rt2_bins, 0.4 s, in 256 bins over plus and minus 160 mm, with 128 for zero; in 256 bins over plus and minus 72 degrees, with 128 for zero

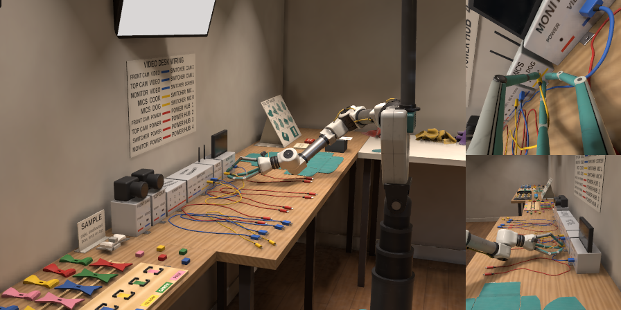R 774 -225 38, 93 21 -29, -28 -8 -96, 12, tips 0 -16 199, 10 5 199, -9 4 199. Base. Camera -155 2176 717, 35 -91 -22, -93 -36 0

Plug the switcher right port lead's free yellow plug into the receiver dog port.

0 132 130 126 128 127 125 242 128 128 128 128 128 128 128 128 128 128 128 128
